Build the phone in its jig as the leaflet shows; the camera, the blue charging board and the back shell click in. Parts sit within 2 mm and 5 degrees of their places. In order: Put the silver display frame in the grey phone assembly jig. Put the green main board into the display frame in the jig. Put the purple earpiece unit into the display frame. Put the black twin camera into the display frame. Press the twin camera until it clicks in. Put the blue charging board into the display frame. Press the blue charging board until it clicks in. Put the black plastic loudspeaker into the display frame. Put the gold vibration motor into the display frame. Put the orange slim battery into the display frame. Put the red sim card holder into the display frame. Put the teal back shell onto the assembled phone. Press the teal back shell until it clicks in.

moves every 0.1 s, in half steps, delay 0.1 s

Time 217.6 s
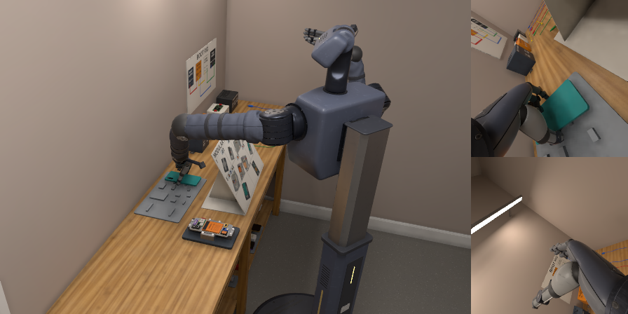C530 R589625738401489509510495599096t515488623i521606624m504606625r487607622l472604602e654709695 L457777681475597508472501404048t515496624i515409626m506456574r490460566l479461560e470673600

Lt500499500i500499500
Lt500495500i500504500m500500499
Lt500490500i500511500m500500497r500500497l500500498
Lt501485500i501516500l501500497
Lm500500497r500500497
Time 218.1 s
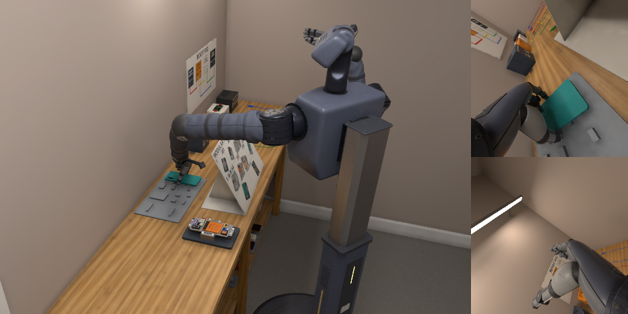C530 R589625738401489509510495599096t515488623i521606624m504606625r487607622l472604602e654709695 L457777681475597508472501404047t515495624i515411625m506456572r490460564l479461558e470673600

Lt501483499i501515500m500500497r500500497l501499497
Lm500500497r500500497
Lt500484499m500500497l500500498
Lm500500497r500500497l500500498
L500496500
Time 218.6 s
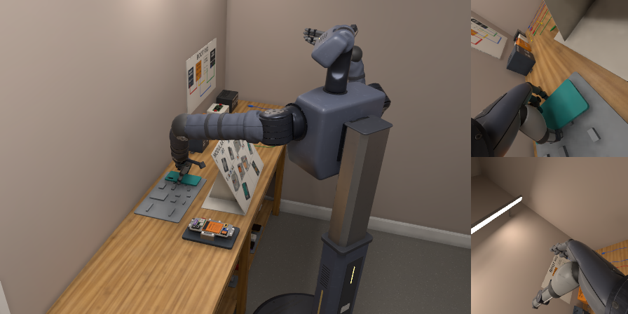C530 R589625738401489509510495599096t515488623i521606624m504606625r487607622l472604602e654709695 L457777681475597508472501404046t515494624i515410625m506456568r490460560l479460555e470673600

L499480496m500500497r500499497l500499498
L497464488502502500500
L494458466509506496500m500500497l500499498
L491462438515508492500
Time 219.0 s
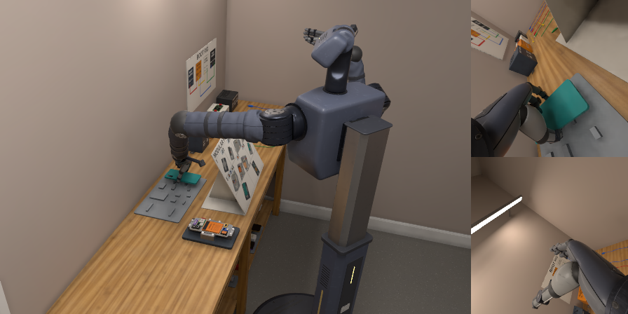C530 R589625738401489509510495599096t515488623i521606624m504606625r487607622l472604602e654709695 L457772679476597510471502404046t515494624i515410625m506456565r490459557l478459553e468669594

L490466414517506492500m500499498r499499499
L494466401517504494500
L506470398516498496500
L519476399512492499500r500498499
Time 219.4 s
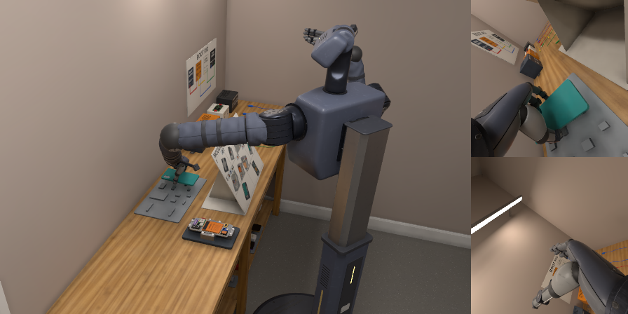C530 R589625738401489509510495599096t515488623i521606624m504606625r487607622l472604602e654709695 L456764661481596522468515407046t515494624i515410625m506455563r490459557l478459551e465671565

L530484402509486502500
L538490402507480504500
L543492405505476503500
L545492407503476503500
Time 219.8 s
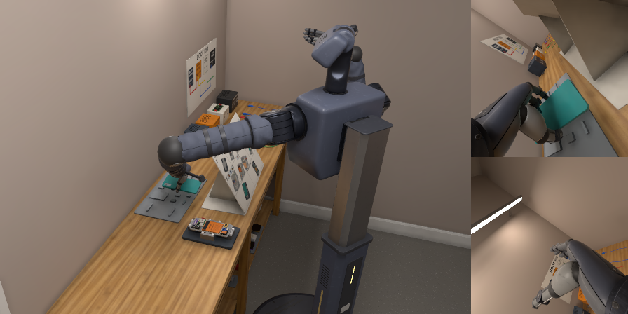C530 R589625738401489509510495599096t515488623i521606624m504606625r487607622l472604602e654709695 L462761640476594526479521404046t515494624i515410625m506455563r490457556l478459551e469668543

L547494406504478499500
L547494406505480497500
L548494408503490495500
L550496410497500495500
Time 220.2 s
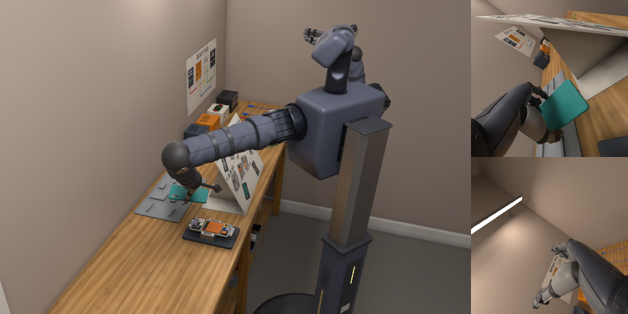C530 R589625738401489509510495599096t515488623i521606624m504606625r487607622l472604602e654709695 L472759620472593525494524403046t515494624i515410625m506455563r490457556l478459551e475661528

L555500413489510497500
L560502418484516500500
L560506424480520501500e523470466
L557508429478520501500
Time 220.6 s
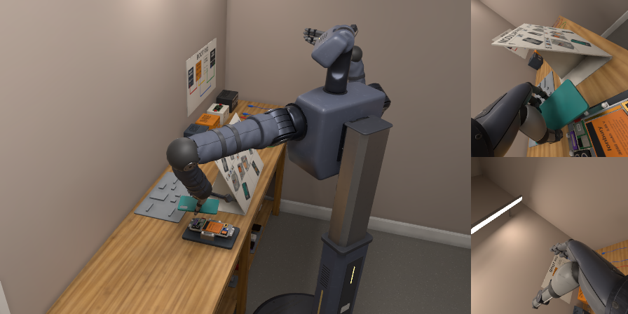C530 R589625738401489509510495599096t515488623i521606624m504606625r487607622l472604602e654709695 L484759601475595518487515402046t515494624i515410625m506455563r490457556l478459551e480653520

L550512443480518503500
L542518453482516502500
L524522472490510500500
L511524487496504499500
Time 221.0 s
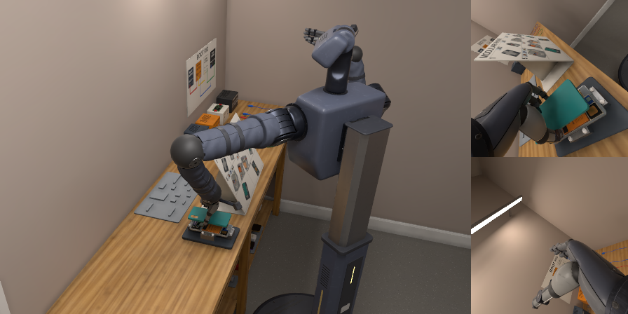C530 R589625738401489509510495599096t515488623i521606624m504606625r487607622l472604602e654709695 L494762589475596509474502403046t515494624i515410625m506455563r490457556l478459551e481651519

R500500500 L503516495
hold
L500500500
hold
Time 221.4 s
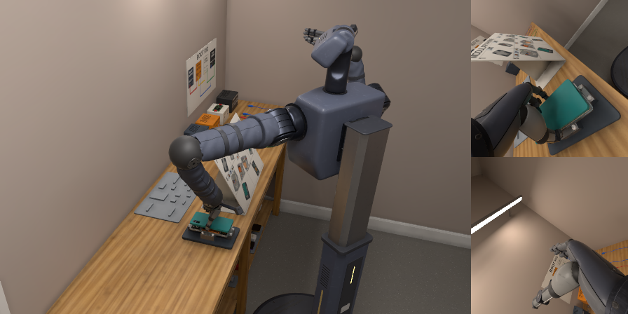C530 R589625738401489509510495599096t515488623i521606624m504606625r487607622l472604602e654709695 L495765588475597508473501404046t515494624i515410625m506455563r490457556l478459551e480653520

hold
hold
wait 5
L498506500498500499500
L498514500497502497500
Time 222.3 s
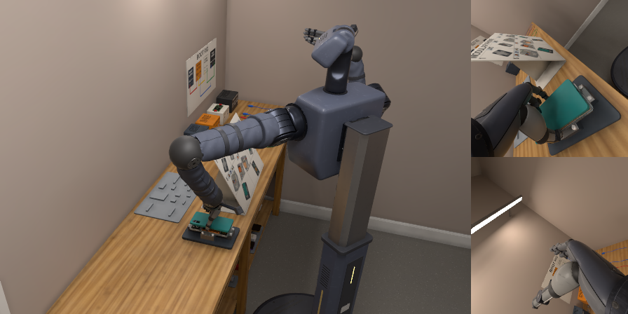C530 R589625738401489509510495599096t515488623i521606624m504606625r487607622l472604602e654709695 L495765588475597508473501404046t515494624i515410625m506455563r490457556l478459551e480653520

L498518500497502495500
L496518501
L499514502
L500508500t501488500i500512500
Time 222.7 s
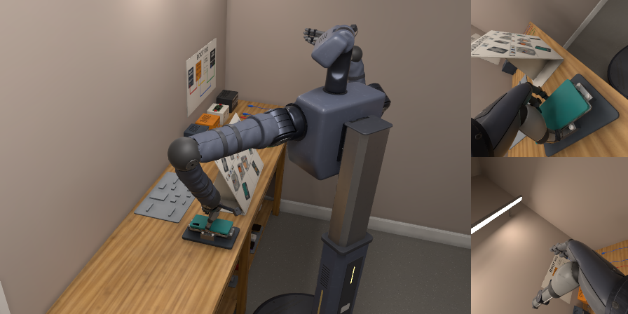C530 R589625738401489509510495599096t515488623i521606624m504606625r487607622l472604602e654709695 L495769589478597506472500404046t515494624i515410625m506455563r490457556l478459551e479656522

L501504498t500496500i500504500
Lt500501500i500499500
L500500500t500502500i500498500
Lt500503500i500497500
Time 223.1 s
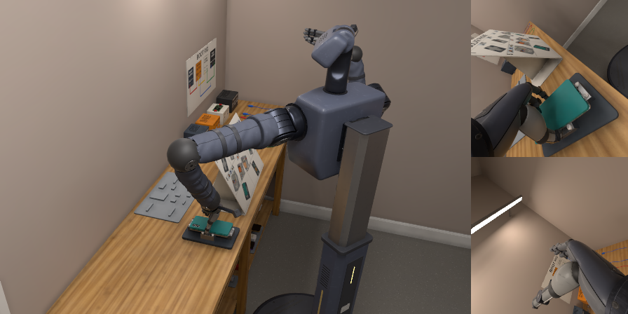C530 R589625738401489509510495599096t515488623i521606624m504606625r487607622l472604602e654709695 L495770588478597506472500404049t515495624i515409625m506455563r490457556l478459551e478656522

Lt500504500i500496500
Lt500506500i500495500m500501505r500502504l500501502
Li500498500m500501506r500501503l501502505
Lm500500506r500502507l500501504
